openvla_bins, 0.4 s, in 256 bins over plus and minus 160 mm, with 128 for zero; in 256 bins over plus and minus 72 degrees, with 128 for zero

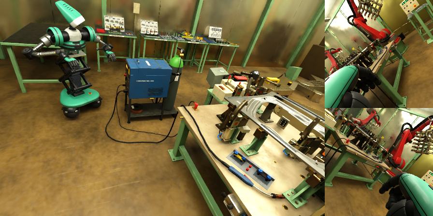R -853 -394 1683, 32 88 35, 86 -11 -50, 50, tips 15 2 124, 15 91 125, 6 43 75, -10 40 66, -22 39 60. L -607 -555 1988, 21 96 20, -65 -2 76, 70, tips 15 -4 124, 21 -89 126, 4 -89 125, -13 -90 121, -27 -90 109. Base. Camera 1631, 15 -82 -55

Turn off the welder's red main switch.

128 128 128 128 128 128 133 128 128 128 128 128 128 128 128 128 128 128 128 128 128 128 128 128 128 128 128 128 186 128 128 128 128 128 128 128 128 128 128 128 128 128 128 128 104 174 128
